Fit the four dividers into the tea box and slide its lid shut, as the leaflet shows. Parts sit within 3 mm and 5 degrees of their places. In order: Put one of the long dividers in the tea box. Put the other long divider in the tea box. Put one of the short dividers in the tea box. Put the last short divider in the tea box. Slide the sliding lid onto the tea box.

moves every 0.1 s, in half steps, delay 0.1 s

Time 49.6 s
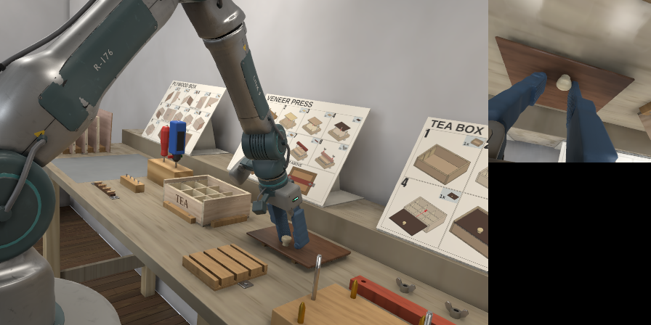C513 R535596468532592525438500578040e471465405

hold
hold
hold
hold
hold
hold
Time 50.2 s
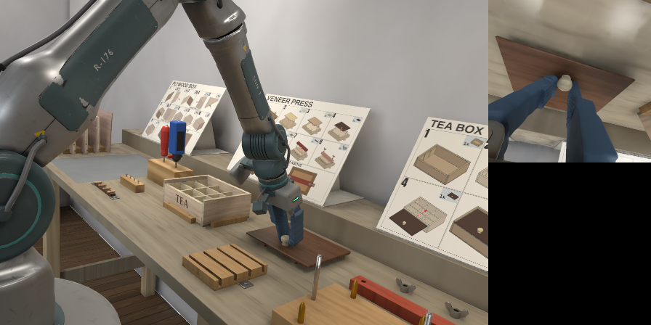C513 R535596468531592525438500578022e471465405

R499474498499500498500
R499450498501500498500
R498432499503500497500
R492428500501500498500
R479426506501500498500
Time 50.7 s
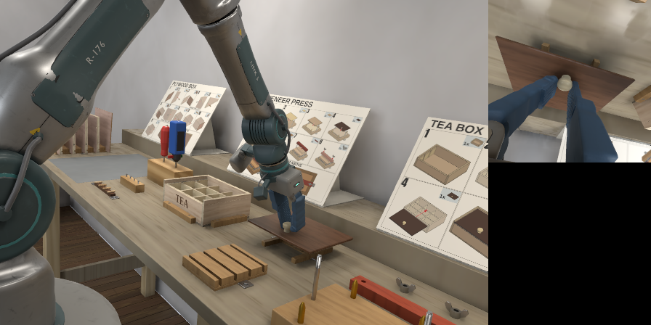C513 R535585468533591526438500578022e468461401

R461432510501500498500
R436452515501500498500
R415474521
R405488526
R402496527
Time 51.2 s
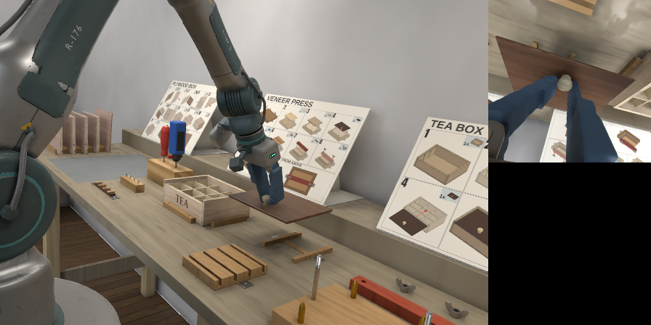C513 R519573473534590527438500579022e456454396

R401498525
R401496525
R401496525
R402498527
R402498527
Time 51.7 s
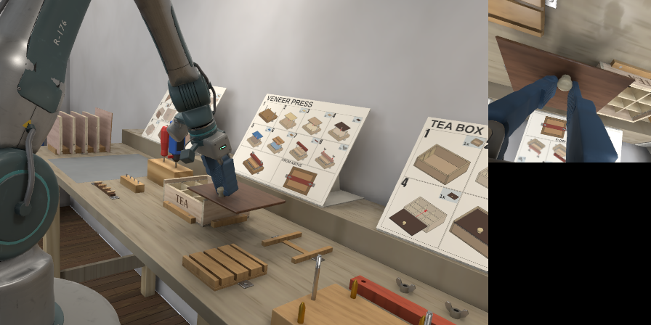C513 R490573481534590526438501579022e442451398

R401498525
R401498525
R401498525
R402498527
R402496527
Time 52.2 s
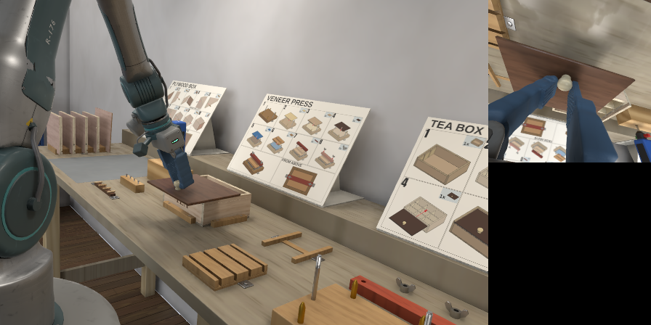C513 R466573488535590526438501579022e434451400

R402498527
R405502526
R425516522
R451532517
R480540512
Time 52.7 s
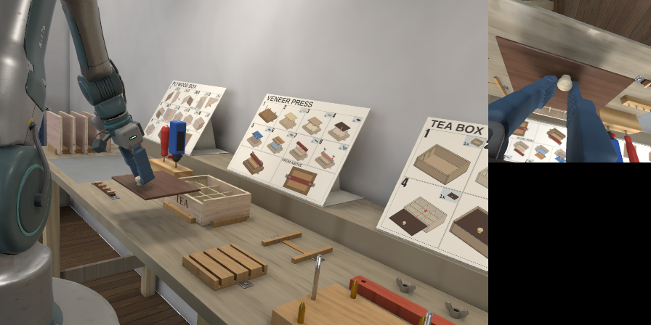C513 R442577495534590526438501579022e424455407

R499534504502500499500
R504518501
hold
hold
hold
hold
